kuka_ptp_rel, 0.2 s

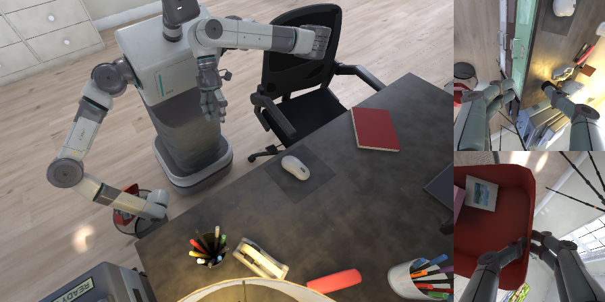R joints 68 57 -100 90 -133 115 -55, 295 -513 474, -49 -81 -31, 53 -57 63, 0, tips 0 -9 144, 12 7 146, -12 4 146. L joints 123 23 -67 123 -103 100 100, 473 -31 954, 55 -22 -81, 83 13 53, 47, tips 0 33 146, 12 -32 147, -12 -31 147. Torso joints 66. Camera 918 -262 1489, -49 29 -83, 55 83 -4

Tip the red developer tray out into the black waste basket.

R: PTP_REL {A1 8.30, A2 -8.74, A3 -15.19, A4 -6.13, A5 8.29, A6 0.14, A7 4.79}
L: PTP_REL {A1 -0.04, A2 -0.03, A3 -0.06, A4 -0.01, A5 -0.05, A6 -0.03, A7 0.01}
L: GRIP(47.9)
